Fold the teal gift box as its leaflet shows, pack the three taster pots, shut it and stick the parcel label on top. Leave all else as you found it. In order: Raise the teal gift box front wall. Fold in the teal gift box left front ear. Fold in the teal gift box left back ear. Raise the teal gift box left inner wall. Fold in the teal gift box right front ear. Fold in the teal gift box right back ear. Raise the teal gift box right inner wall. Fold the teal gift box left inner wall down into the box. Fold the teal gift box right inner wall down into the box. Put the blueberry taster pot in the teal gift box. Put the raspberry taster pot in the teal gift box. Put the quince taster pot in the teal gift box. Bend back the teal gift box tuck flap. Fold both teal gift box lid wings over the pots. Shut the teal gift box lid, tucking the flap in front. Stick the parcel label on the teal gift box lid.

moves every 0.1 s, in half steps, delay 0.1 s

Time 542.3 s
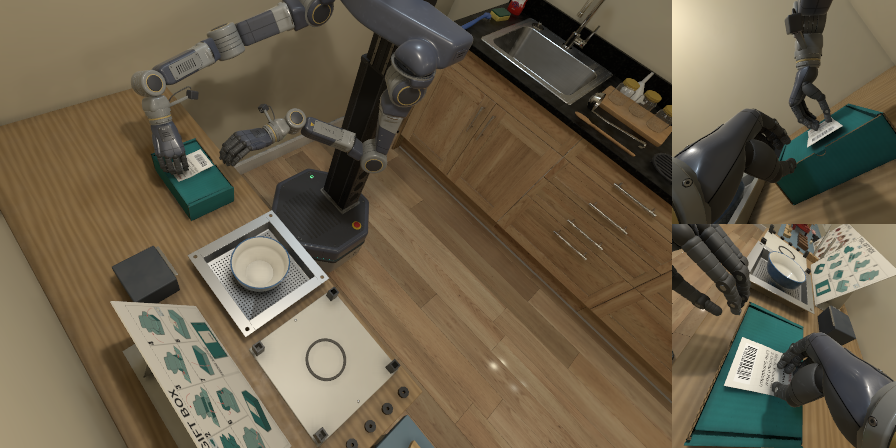C554 R430734444506600507543503410021t515529624i521564625m504564625r487565622l473567609e451684528 L463728450446571455554571545022t515472625i521434625m504435625r488434621l472432609e581733480

hold
R502516502 L504498497t500504500i500496500m500495500r500496500l500496500
R502510502 L516488498t500513500i500488500m500487500r500489500l500487500
R505502503m499519506 L530478496t500520500i500481500m500481500r500484501l500483500
R514502510 L536474495m500485500r500487500l501488500
R525506517 L538472495r500491500
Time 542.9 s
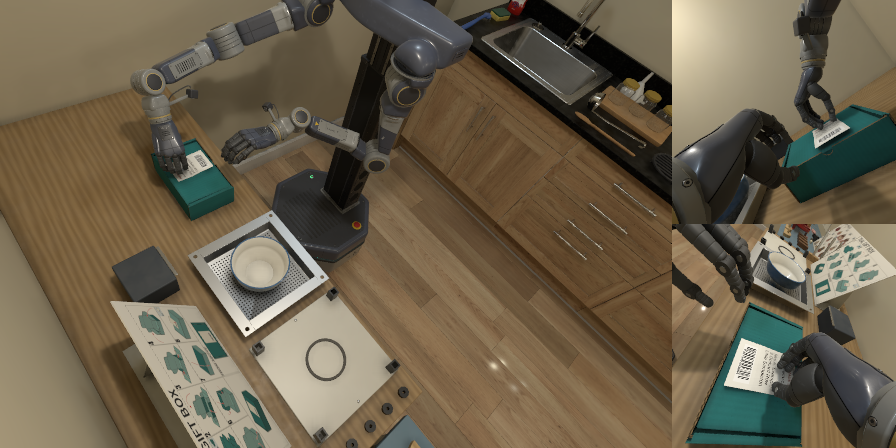C554 R430733445506600507543504410024t515529624i521564625m503572628r487565622l473567609e450685530 L468724449446571455554571545058t515490625i521417625m504417625r488418622l472415610e585733481

R531510522m500510502 L538472497l500497500
R532510526m501506501 L538470497l500497500
R530512526m501502501 L538470497
R528512524m502498500e498516529 L534474497
R530512526m502494500e496512527 L520484499l500499500
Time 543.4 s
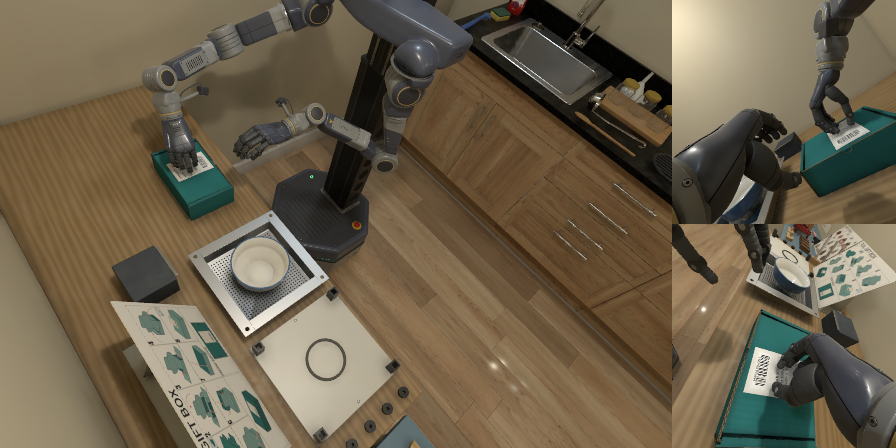C554 R437733450506600506543503410028t515529624i521564625m503578629r487565622l473567609e449690539 L478717449445571455554571545064t515493625i521415625m504414625r488414622l473411609e592733481

R530512526m502492499 L508496499
R528510526m501491498
R526508525m500492498 Ll499498499
R516510516m500494498
R507512507m500496499
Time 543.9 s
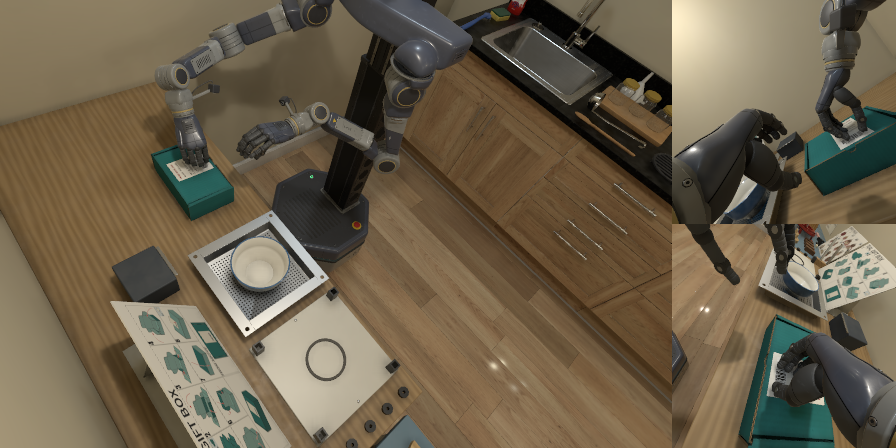C554 R443735455507600507543504410021t515529624i521564625m504565626r487565622l473567609e449694545 L479716448446571455554571545064t515493625i521415625m504414625r488414622l473412610e593733482

R503512504
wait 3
Rm500501501
L500498502
L501498504
Rm499501502
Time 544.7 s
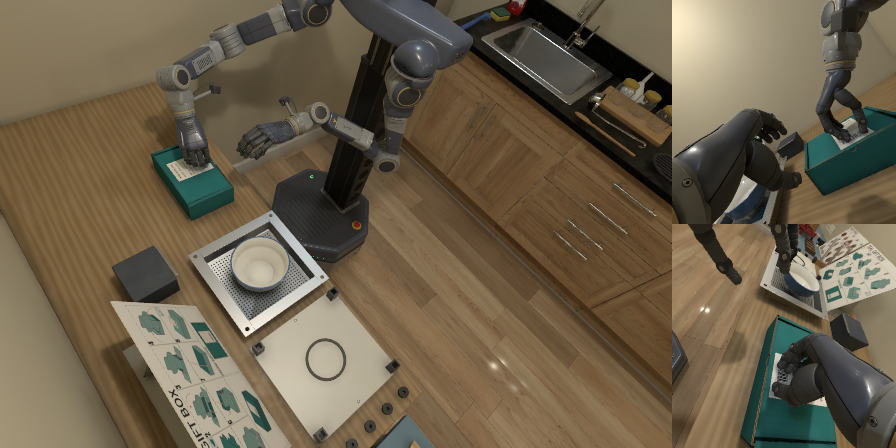C554 R443735455507600507544503410020t515529624i521564625m504563624r487565622l473567609e450694545 L479716448446571455554571546064t515493625i521415625m504414625r488414622l473413610e593733481

Rm499502502
hold
hold
R499490510t500496500i500505500m500507502r500505500l499504500
R498470516502504500500t500487500i500513500m500517502r500513500l500512500
R498454531500510500500t500480500i500520500m500521500r500520500l499520500
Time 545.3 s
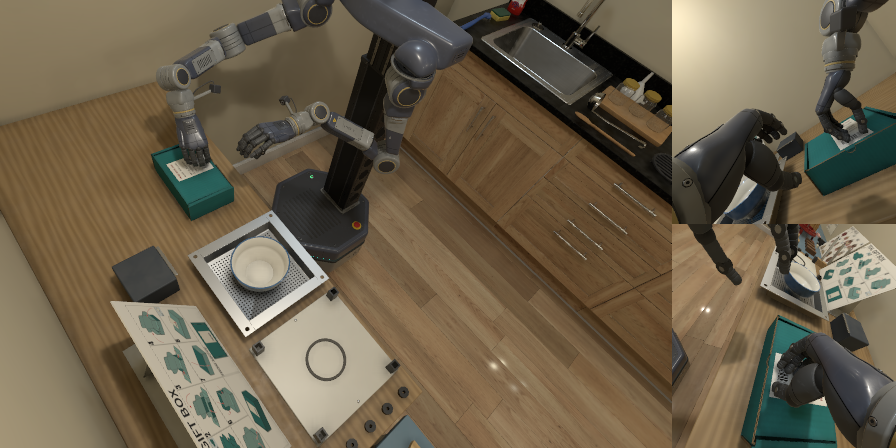C554 R443733456507599508543504410032t515524624i521570625m504572627r487571622l472573609e449694547 L479716449446571455554571546064t515493625i521415625m504414625r488414622l473413610e593733481

R496450547500514500500l500515500
R493450564500518500500m500507499
R492450574502522500500l500502500e495498569
R493452578502524500500m500500499l500501500e498498571
R493452578502524500500e503500568
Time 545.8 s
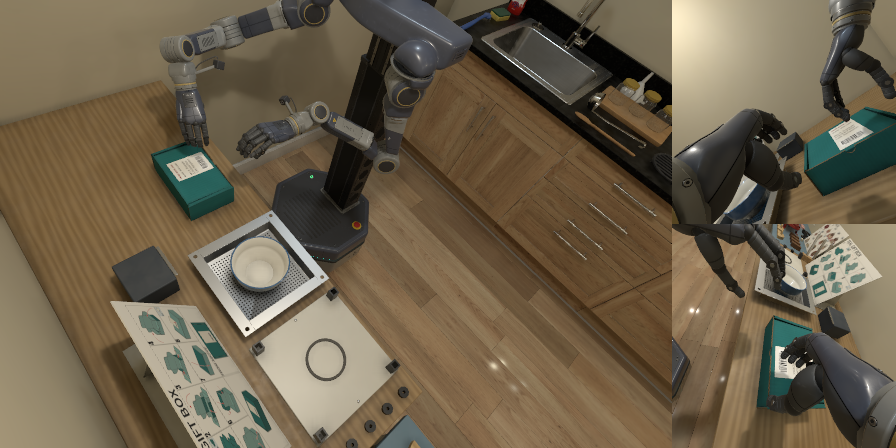C554 R441720471508599507527504404063t515508624i521585625m504587626r487586622l472589609e448694564 L479716449446571455554571545064t515493625i521415625m504414625r488414622l473413610e593733481

R490452576500524500500e507500564
R492456572500522500500e508496555
R498474543
R500490514502504500500
R502498500
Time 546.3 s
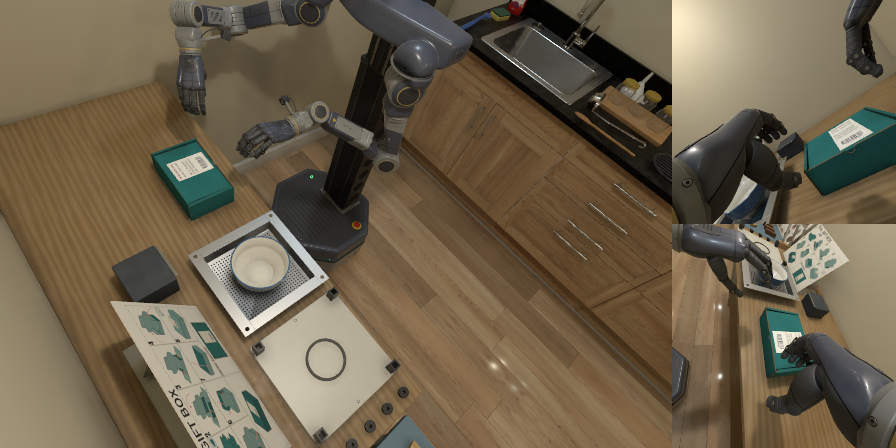C554 R439710488509600505510504401063t515508624i521585625m504586625r487586622l472589609e449694576 L479716449446571455554571545064t515493625i521415625m504414625r488414622l473413610e593733481

hold
hold
hold
hold
hold
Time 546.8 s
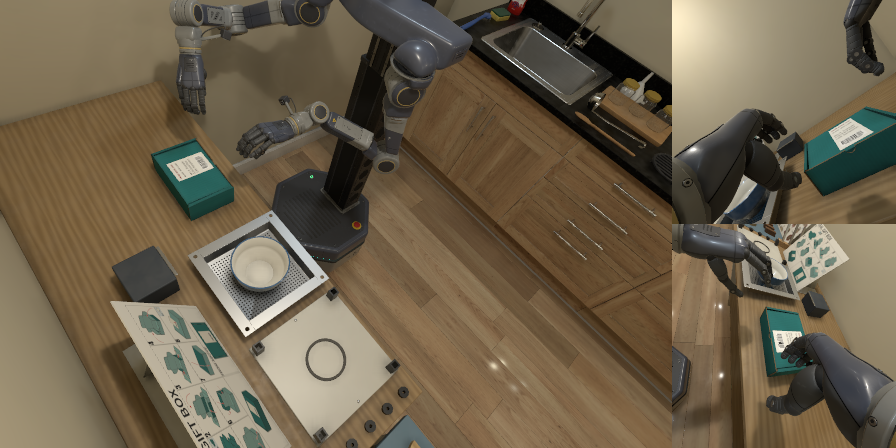C554 R439710488509599506510505401063t515508624i521585625m504586625r487586622l472589609e449694575 L479716449446571455554571545064t515493625i521415625m504414625r488414622l473413610e593733481

hold
hold
hold
hold
hold
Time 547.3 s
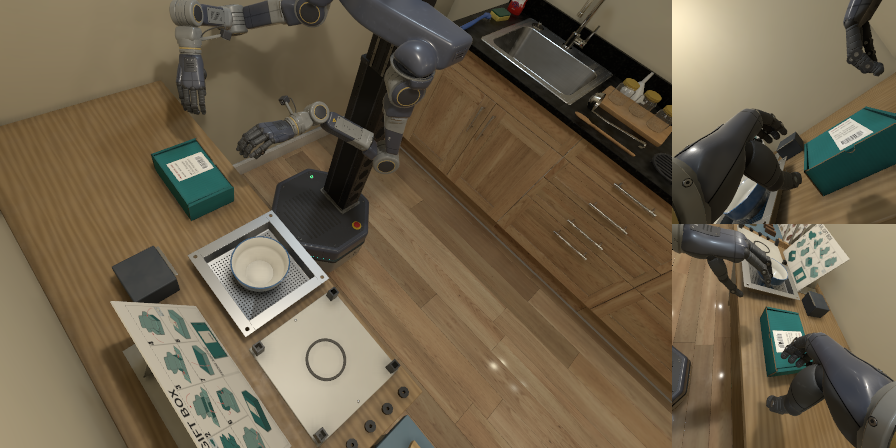C554 R439710488509599506510505401063t515508624i521585625m504586625r487586622l472589609e449694575 L479716449446571455554571545064t515493625i521415625m504414625r488414622l473413610e593733481

done
